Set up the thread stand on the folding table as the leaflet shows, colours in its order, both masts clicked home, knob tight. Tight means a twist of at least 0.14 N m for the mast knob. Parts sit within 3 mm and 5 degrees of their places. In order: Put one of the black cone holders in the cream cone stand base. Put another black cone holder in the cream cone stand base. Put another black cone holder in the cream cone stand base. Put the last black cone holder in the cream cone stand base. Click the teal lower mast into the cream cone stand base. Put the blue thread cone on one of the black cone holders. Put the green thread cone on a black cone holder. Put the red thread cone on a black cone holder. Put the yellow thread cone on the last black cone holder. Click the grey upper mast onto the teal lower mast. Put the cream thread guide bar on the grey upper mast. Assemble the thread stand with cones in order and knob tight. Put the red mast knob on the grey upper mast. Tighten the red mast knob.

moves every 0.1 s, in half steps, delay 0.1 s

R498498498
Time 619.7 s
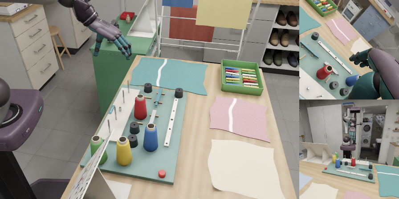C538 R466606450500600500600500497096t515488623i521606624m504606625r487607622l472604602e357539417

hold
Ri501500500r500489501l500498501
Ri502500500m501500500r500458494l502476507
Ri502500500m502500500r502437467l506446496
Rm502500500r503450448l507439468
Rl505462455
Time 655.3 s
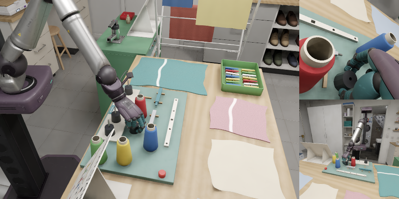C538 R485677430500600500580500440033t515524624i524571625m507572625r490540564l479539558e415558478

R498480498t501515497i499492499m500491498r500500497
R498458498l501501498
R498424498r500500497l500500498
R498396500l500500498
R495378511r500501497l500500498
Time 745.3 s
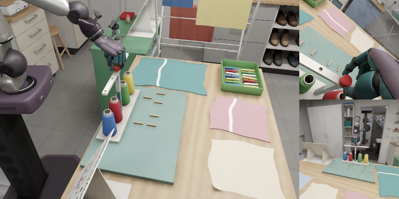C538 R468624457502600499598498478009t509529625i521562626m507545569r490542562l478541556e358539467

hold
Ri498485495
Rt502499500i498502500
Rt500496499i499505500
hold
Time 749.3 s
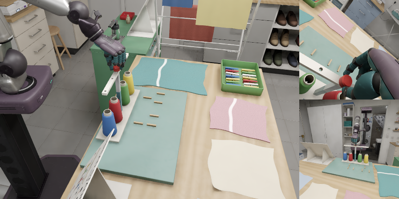C538 R468624457502600499598498478010t512528625i519562626m507545569r490542562l478541556e358539467

hold
Rt500499499i499502499
Rt499496499i500505499
Rt497496500i501505500
Rt493498500i506502500
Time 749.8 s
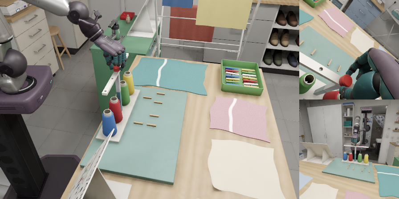C538 R468624457502600499598498478016t515525624i515567625m507545569r490542562l478541556e358539467

Rt488502500i512498500
R498500498t486507500i514494500
Rt490508500i510492500
Rt498510499i501491499
Rt507513499i494487497
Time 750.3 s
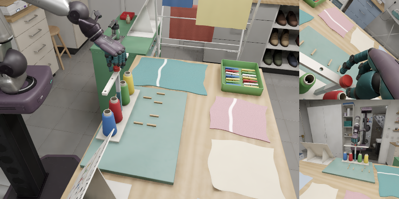C538 R468624457502600499598498478005t499532624i531559625m507545569r490542562l478541556e358539467

Rt512514498i492485495
Rt513509500i494489497
Rt513509499
Rt513509498i494489495
Rt512510497i493488495
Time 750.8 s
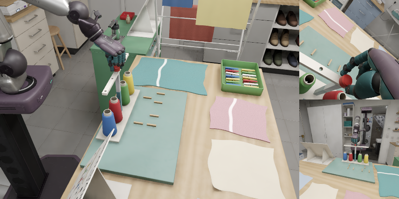C538 R468623457502600499598498478004t504533625i527559626m507545569r490542562l478541556e358539467

Rt513512496i493488494
Rt513513496i494488495
Rt512515495i495487494
Rt510516495i496486495
Rt509516495
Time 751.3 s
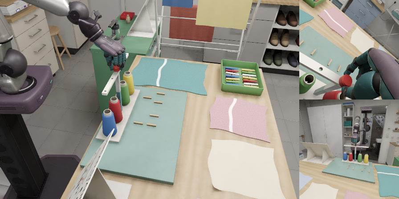C538 R468624457502600499598498478010t513528625i517563626m507545569r490542562l478541556e358539467

Rt502499500i498501500
Rt500496500i499504500
Rt499496500i500505500
Rt496498500i504503500
Rt490501500i509499500
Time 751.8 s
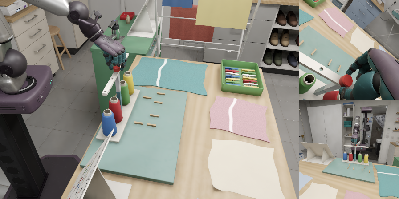C538 R468624457502600499598498478017t514525625i516568626m507545569r490542562l478541556e358539467

Rt486505500i513495500
Rt487507499i512493499
Rt495509499i506492499
Rt504511499i497489498
Rt511514498i493485496
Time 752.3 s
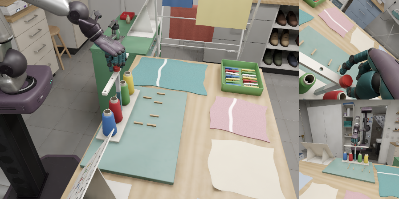C538 R468624457502600499598498478002t500534624i530558625m507545569r490542562l478541556e358539467

Rt513509499i493488496
Rt513509499i494489496
Rt513509499
Rt512511498i493489496
Rt512511497i493489495
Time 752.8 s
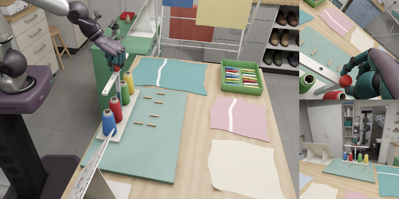C538 R468624457502600499598498478005t505532625i526559626m507545569r490542562l478541556e358539467

Rt513513496i493488495
Rt512514495
Rt511515495i496486495
Rt510516495
Rt503500499i496501499
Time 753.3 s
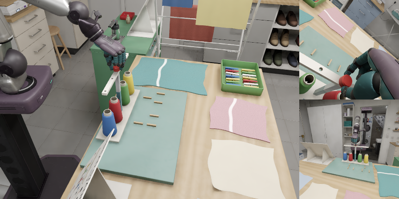C538 R468624457502600499598498478010t514528625i517562626m507545569r490542562l478541556e358539467

Rt501498499i499503499
Rt500496500i500505500
Rt498497500i502503500
Rt493499500i507501500
Rt487504500i512497500
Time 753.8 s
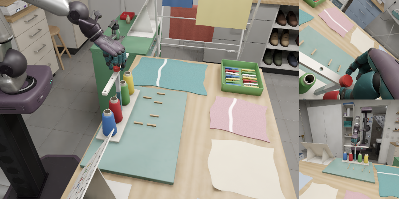C538 R468624457502600499598498478017t512524624i518567626m507545569r490542562l478541556e358539467

Rt486507500i513494500
Rt491508500i508492500
Rt500510500i500490499
Rt509513499i494487497
Rt512514498i492485495
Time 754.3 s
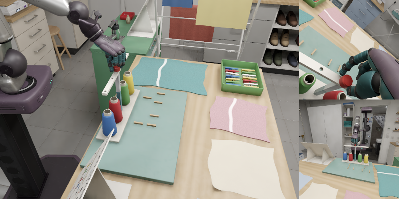C538 R468624457502600499598498478001t501534625i529557626m507545569r490542562l478541556e358539467

Rt513509499i494489496
Rt513508499i494489496
Rt514509498i494489495
Rt513511497i493489495
Rt513512496
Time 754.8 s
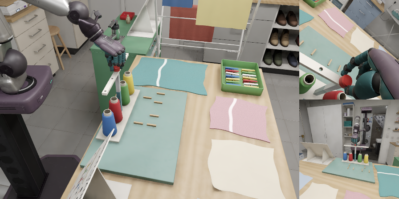C538 R468624457502600499598498478006t506531625i525560626m507545569r490542562l478541556e358539467

Rt512514495i494487494
Rt511515495
Rt510516495i497485495
hold
Rt502499500i497502500
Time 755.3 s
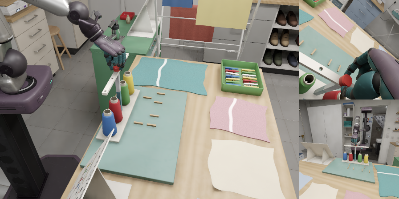C538 R468624457502600499598498478010t514529625i517563626m507545569r490542562l478541556e358539467

Rt500496499i498504499
Rt500496499i500504499
Rt495498500i505502500
Rt489501500i510499500
Rt485506500i513495500
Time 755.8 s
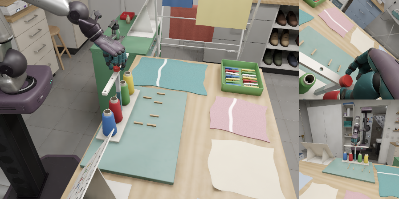C538 R468624457502600499598498478016t509525624i521567626m507545569r490542562l478541556e358539467

Rt488507500i511493500
Rt497509500i504492500
Rt506512499i496488497
Rt512515498i492485495
Rt513509499i493488496
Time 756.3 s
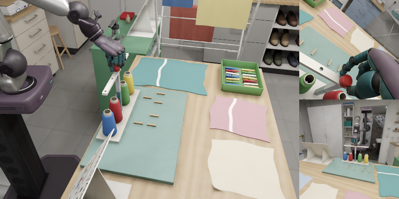C538 R468624457502600499598498478001t501535624i529557625m507545569r490542562l478541556e358539467

Rt513508499i494489496
Rt513509499i494489496
Rt513511497i494489495
Ri494488495
Rt512513496i494487495
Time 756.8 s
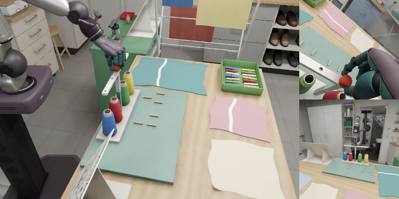C538 R468624457502600499598498478007t507530625i524561626m507545569r490542562l478541556e358539467

Rt512514495i495486494
Ri495486495
hold
Rt503500500i497501500
Rt500497500i499504500
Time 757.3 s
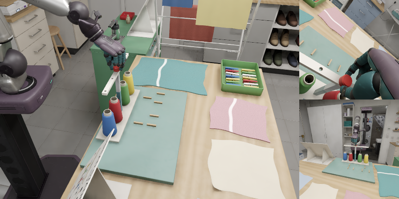C538 R468624457502600499598498478011t515528625i515563626m507545569r490542562l478541556e358539467

Rt500496500i500505500
Rt497497499i503503499
Rt491500500i508500500
Rt487504500i513496500
Rt487508500i513493500
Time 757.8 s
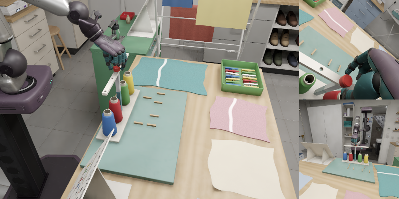C538 R468624457502600499598498478015t506525625i523566626m507545569r490542562l478541556e358539467

Rt493509499i507492499
Rt502511499i499490498
Rt510513498i493486496
Rt512514498i492486495
Rt513509499i494489496
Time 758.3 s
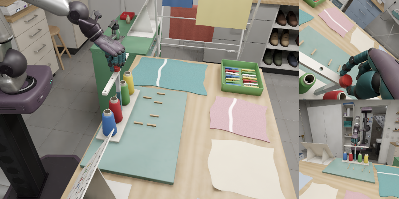C538 R468624457502600499598498478001t501535624i528557625m507545569r490542562l478541556e358539467

Ri494489496
Rt514509498i494489496
Rt513511497i493489495
Rt513512496
Rt512514495i494487494
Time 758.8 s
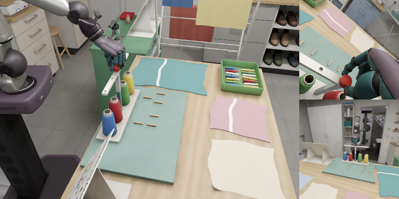C538 R468624457502600499598498478008t508530625i523561626m507545569r490542562l478541556e358539467

Rt511515495i495486495
Rt510516495
Ri499485495
Rt501498500i499502500
Rt500495500i500505500
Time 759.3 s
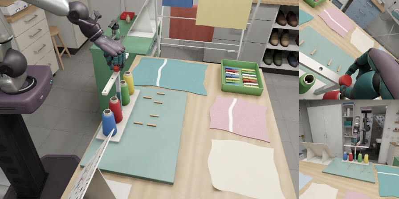C538 R468624457502600499598498478011t516528625i515563626m507545569r490542562l478541556e358539467

Rt498496500i501504500
Rt494498500i506502500
Rt488503500i511498500
Rt485507500i513494500
Rt489508499i509492499
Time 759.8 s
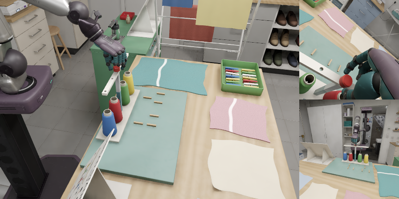C538 R468624457502600499598498478013t503527625i527565626m507545569r490542562l478541556e358539467

Rt498510499i502491499
Rt507513499i495488497
Rt512514498i492486495
Rt514509499i494489496
hold
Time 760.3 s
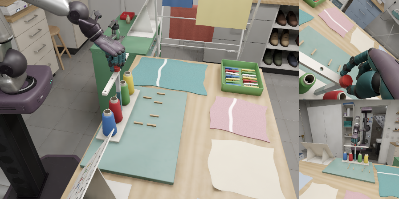C538 R468624457502600499598498478002t502534624i527558625m507545569r490542562l478541556e358539467

Rt513509498i494489496
Rt512511497
Rt512512497i493488495
Rt512513496
Rt512515495i495487494
